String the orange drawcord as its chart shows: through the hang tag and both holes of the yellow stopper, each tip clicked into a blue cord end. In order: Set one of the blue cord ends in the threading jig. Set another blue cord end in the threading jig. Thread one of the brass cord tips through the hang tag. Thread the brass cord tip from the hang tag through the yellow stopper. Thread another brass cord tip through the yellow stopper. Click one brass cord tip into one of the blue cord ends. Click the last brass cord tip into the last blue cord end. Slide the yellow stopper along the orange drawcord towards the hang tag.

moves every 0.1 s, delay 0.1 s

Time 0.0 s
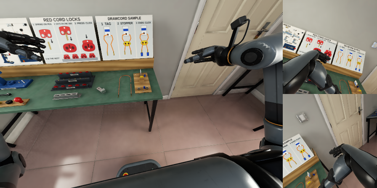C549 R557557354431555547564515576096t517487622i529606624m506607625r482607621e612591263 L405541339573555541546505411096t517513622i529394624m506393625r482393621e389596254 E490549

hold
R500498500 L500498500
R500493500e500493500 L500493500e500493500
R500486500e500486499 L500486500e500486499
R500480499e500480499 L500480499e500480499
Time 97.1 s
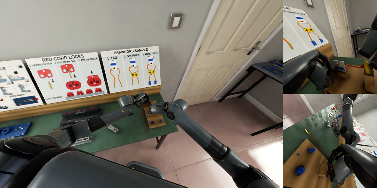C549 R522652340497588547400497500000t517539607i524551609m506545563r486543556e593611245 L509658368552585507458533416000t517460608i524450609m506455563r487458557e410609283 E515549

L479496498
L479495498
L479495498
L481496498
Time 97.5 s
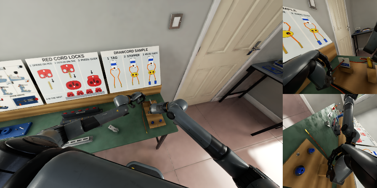C549 R522652340497588547400497500000t517539607i524551609m506545563r486543556e593611245 L502657367552585508458533416000t517460608i524450609m506455563r486457556e405606282 E515549

R500500500 L483497498
L485498497
L486498497
L487498497
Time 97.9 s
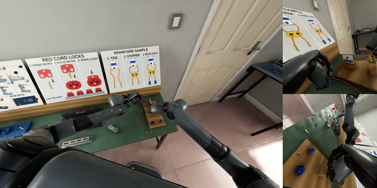C549 R522653340497588547400497500000t517539607i524551609m506545563r486543556e593611245 L494655366552585507458533416000t517460608i524450609m506455563r486457556e398601280 E515549

L489499498
L491500498
L494499499
hold
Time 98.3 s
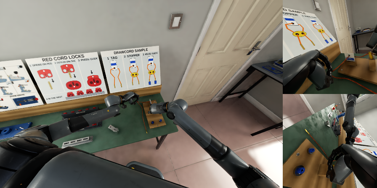C549 R522653340497588547400497500000t517539607i524551609m506545563r486543556e593611245 L489655365552585507458533416000t517460608i524450609m506455563r486457556e395598279 E515549

hold
hold
hold
hold
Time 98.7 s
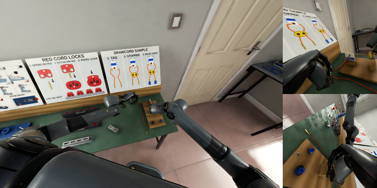C549 R522653340497588547400497500000t517539607i524551609m506545563r486543556e593611245 L489654365552585507458533416000t517460608i524450609m506455563r486457556e395598279 E515549

hold
hold
hold
hold
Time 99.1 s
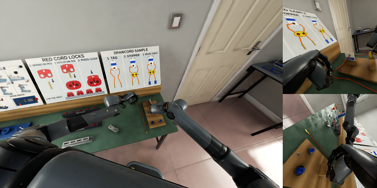C549 R522653340497588547400497500000t517539607i524551609m506545563r486543556e593611245 L489654365552585507458533416000t517460608i524450609m506455563r486457556e395598279 E515549

R500501499499500499500 L500500499i499507495
R500501499498500499500 Lt501498498i500501498m500501503r500501503
R501501499497500499500 Lt500507500i501491500m500502507r500503506
R502500499496500499500 Lt500512500i501485500m500500508r500503507
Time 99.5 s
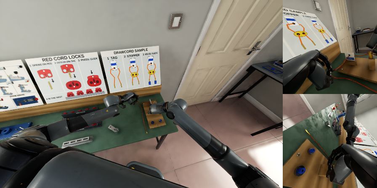C549 R522653340498589546400498500000t517539607i524551609m506545563r486543556e593610246 L489654365552585507458533416000t517461608i524449609m506456565r487458558e395598279 E515549

R503500500496500499500 Lt500512500i501486500m500499507r500501507
R504500501495500499500 Lt500507500i501492500m500499505
R505500501495500499500 L501499500m500500503r500499503
R504499501495500499500 L501497500
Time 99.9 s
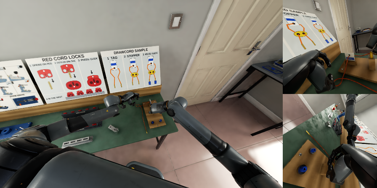C549 R524653340499592539400499500000t517539607i524551609m506545563r486543556e593609249 L489654365552585507458533416011t517473608i526434609m506456574r487460566e395598279 E515549

R504500501494500499500 L501496499
R503501501494500499500 L501496499
R502502501495500499500 L502497499
R501502500495500498500 L502496499
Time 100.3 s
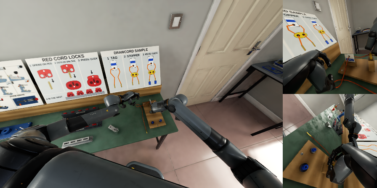C549 R525654340501595531400501500000t517539607i524551609m506545563r486543556e593607252 L489653365552585507458533416011t517473608i526434609m506456575r487460567e395598279 E515549

R499502500495500499500 L502496499
R499501500496500499500t502504499i499492494 L501496499
R499501500497500499500 L501496499
R499501500497500499500 L501497499
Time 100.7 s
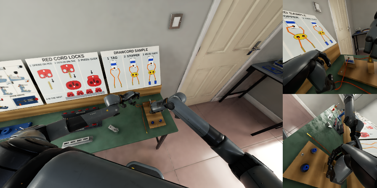C549 R525654340502597525400503500000t517539607i524551609m506545563r486543556e592607255 L490651364552585507458533416011t517473608i526434609m506456575r487460567e394598278 E515549

hold
Ri500494495
Rt501502499i499495496m500500502r500500502
hold
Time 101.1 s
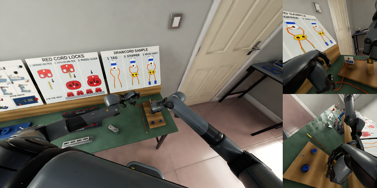C549 R525655340503597524400503500000t517539607i524551609m506545563r486543556e592606256 L490651364552585507458533416011t517473608i526434609m506456575r487460567e394598278 E515549

Rm500499503r500499503
hold
hold
hold
R500500498m500500501r500500501
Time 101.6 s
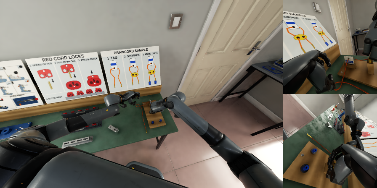C549 R525655340503597524400503500000t517538607i524551609m506544566r487542559e592606256 L490651364552585507458533416011t517473608i526434609m506456575r487460567e394598278 E515549

R501500497
R501500494
R502500492
R503500489e503504489
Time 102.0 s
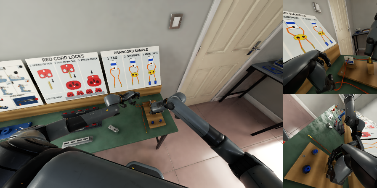C549 R525655337503597524400503500000t517538607i524551609m506544567r487542560e593607254 L490651364552585507458533416011t517473608i526434609m506456575r487460567e394598278 E515549

R504500487
R504500485
R505500485 L500499500
R504500489
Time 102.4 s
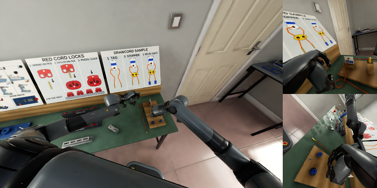C549 R527654331503597524400503500000t517538607i524551609m506544567r487542560e595608248 L490651364552585507458533416011t517473608i526434609m506456575r487460567e394597279 E515549

R502500493
hold
R501500499
hold
hold
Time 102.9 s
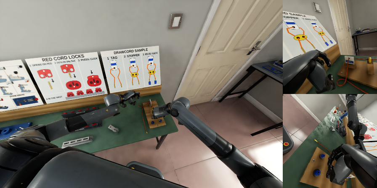C549 R528654329503597524400503500000t517538607i524551609m506544567r487542560e596608246 L490651364552585507458533416011t517473608i526434609m506456575r487460567e394597278 E515549

hold
hold
hold
hold
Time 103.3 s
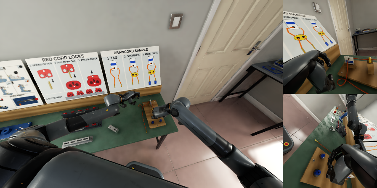C549 R528654329503597524400503500000t517538607i524551609m506544567r487542560e596608246 L490651364552585507458533416011t517473608i526434609m506456575r487460567e394597279 E515549

hold
hold
R501500495 Lt500496500i499504500
R503499489 Lt501498499i500502499r500500499
R506499480 Lt500498500i500501500r500501500
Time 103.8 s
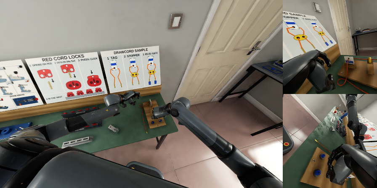C549 R528655328503597524400503500000t517538607i524551609m506544567r487542560e597608244 L490651364552585507458533416008t517471608i525436609m506456575r487460567e394597278 E515549

R509499474 Lt500501500i500501500r500501500
R510499470 Lt500499499i500503499m500500499r500500499
R510499470 L501500499t499500500i500500501m500500501r500499500
R510499471 L502500494501502501500t500498500i500501500m500501500
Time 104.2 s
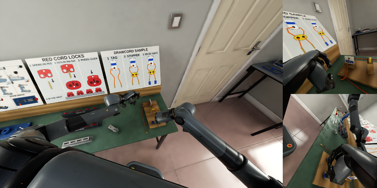C549 R532654317503597524400503500000t517538607i524551609m506544567r487542560e602607233 L490651364552585507458533416006t517470607i525438608m506456574r487460566e394598279 E515549

R510499474500498500500 L504501487501505503500t500499501i500500501m500500501r500500501
R507497483502494501500 L508501476501510505500t501499500i500502500
R505496494503490502500 L511502466501514506500t501497499i500504499m500500498r500500498
R504494505504486503500 L512502460501517507500t500499500i500500501m500500499r500501500
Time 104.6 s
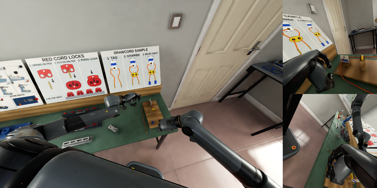C549 R535653308500597526400502494000t517538607i524551609m506544567r487542560e607603226 L493651356548588504447532421005t518469607i525439609m506456575r487460567e391593280 E515549

R502493513505483504500 L513503458501518508500i500499500m500500501r500500501
R501493516506482504500 L513503458501518508500m500500501r500500501
R501493516506482503500 L513503458501518507500t500501500
R502492515506482503500 L514502457501518507500e501478520
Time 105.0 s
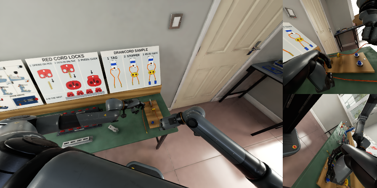C549 R535650313488594532405498469000t517538607i524551609m506544567r487542560e608600234 L498652338538593495426527439004t517468608i525439609m506456575r487460567e389583286 E515549

R502492515506482504500 L514502457501518508500
R501492516506482504500 L513502459501517508500
R501492516505482503500 L512502461501516507500
R501492516505482503500 L509501471501512505500
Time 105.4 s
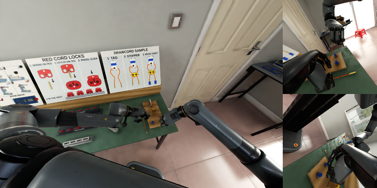C549 R536646320473590535417497445000t517538607i524551609m506544567r487542560e607599243 L503653320525596489410519461005t517469607i525439609m506456575r487460567e390578293 E515549

R501493516506482504500 L506501481500508503500
R502493516506483504500 L503501491
R502493515506484503500
R501494512504487502500
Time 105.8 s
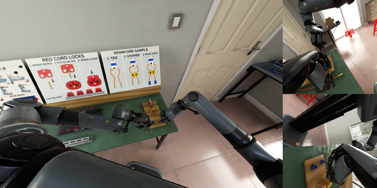C549 R536643327459585534434498425000t517538607i524551609m506544567r487542560e604598252 L505654313520597487406516470005t518469607i525439609m506456575r487460567e392577295 E515549

R500497507503492501500
R500498503501496500500
R500499501500499500500
hold
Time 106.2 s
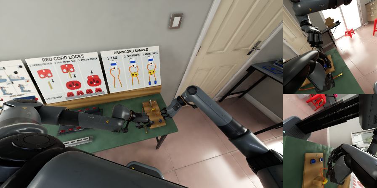C549 R536642329454583532443500418000t517538607i524551609m506544567r487542560e603597256 L505654313520597487406516470005t518469607i525439609m506456575r487460567e392577295 E515549

hold
hold
hold
hold
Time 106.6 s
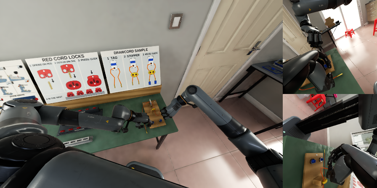C549 R536642330454583532443499418000t517538607i524551609m506544567r487542560e602597256 L505654313520597487406516470005t518469607i525439609m506456575r487460567e392577295 E515549

hold
hold
hold
L502507498
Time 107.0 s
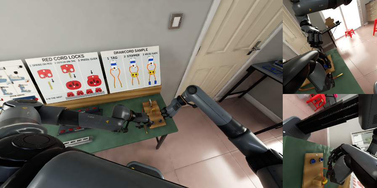C549 R536642330454583532443499418000t517538607i524551609m506544567r487542560e602597256 L505654313520597487406516470005t518469607i525439609m506456575r487460567e392577295 E515549

L504515497
L506521496
L506523496500499501500
L504519497
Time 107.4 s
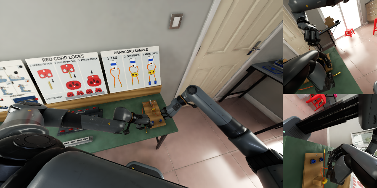C549 R536642330454583532443500418000t517538607i524551609m506544567r487542560e602597256 L507661311520597487406515470005t518469607i525439609m506456575r487460567e394584294 E515549

L501513499
L500508500
L500505500
L500504499
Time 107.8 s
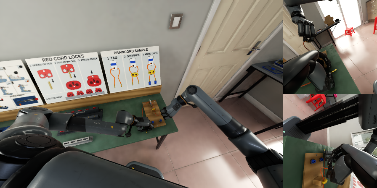C549 R536642330454583532443500418000t517538607i524551609m506544567r487542560e603597256 L508666311520597487406515469004t518469607i525439609m506456575r487460567e396587293 E515549

hold
Lt499501502
hold
Lt500499502i500502500
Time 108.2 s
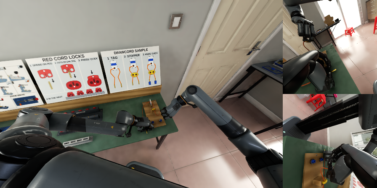C549 R536642330454583532443500418000t517538607i524551609m506544567r487542560e603597256 L508666311519597487406515469004t517468606i525439609m506456575r487460567e396587293 E515549

Lt500496501i500505500
hold
Li500505500
Lt500498501i500505500
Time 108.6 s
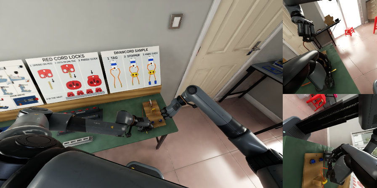C549 R536642330454583532443500418000t517538607i524551609m506544567r487542560e603597256 L508666311519597487406515469000t518465607i525443609m506456575r487460567e396587293 E515549

Lt500498501i500505500
Lt500497501i500504500
hold
Lt500497501
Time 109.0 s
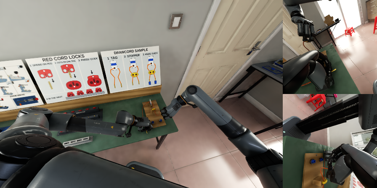C549 R536642330454583532443500418000t517538607i524551609m506544567r487542560e603597256 L508666311519597487406515469000t518463607i524449609m506456575r487460567e396587293 E515549

Lt499500500i500502499
Lt500499499i500504497m500500497r500500497
hold
Lt500497499i500505497m500500497r500500497
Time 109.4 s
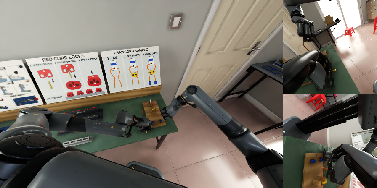C549 R536642330454583532443500418000t517538607i524551609m506544567r487542560e603597256 L508666311519597487406515469000t518463606i524449609m506456574r487460566e396587293 E515549

Lt500497500m500500497r500500497
Lm500500497r500500497
L500501500m500500497r500500497
L500500500
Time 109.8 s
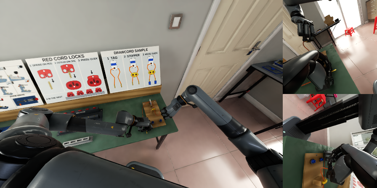C549 R536642330454583532443500418000t517538607i524551609m506544567r487542560e603597256 L508666311519597487406515469000t518463606i524449609m506456569r487460561e396587293 E515549

L500496500m500500497r500499498
L500492501
L501489507500499499500t500498499i500503498r500499499
L501488515500498499500i500502499r500499500
